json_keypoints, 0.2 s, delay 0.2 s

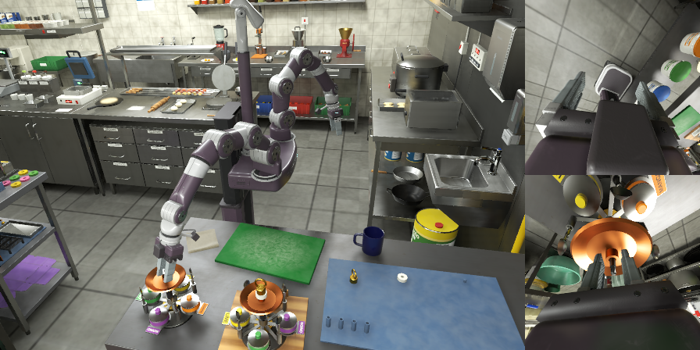R -164 -728 170, -18 -30 -94, 86 -52 0, 32. L 317 387 234, 19 -10 -98, 32 -93 16, 94. Base. Camera 397 -1513 1041, -23 84 -50, 97 23 -5
{"right": {"points": [-142.7, -692.6, 282.4, -186.8, -714.5, 169.9, -142.2, -741.5, 169.8]}, "left": {"points": [294.4, 399.1, 351.3, 335.2, 333.4, 243.2, 298.3, 439.6, 224.8]}, "base": [0.0, 0.0, 0.000]}

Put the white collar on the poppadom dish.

{"right": {"points": [-123.1, -675.8, 320.0, -183.9, -689.4, 207.6, -103.7, -734.7, 207.4]}, "left": {"points": [294.4, 398.9, 351.4, 335.2, 333.3, 243.3, 298.3, 439.6, 225.0]}, "base": [-0.1, 0.0, 0.000]}
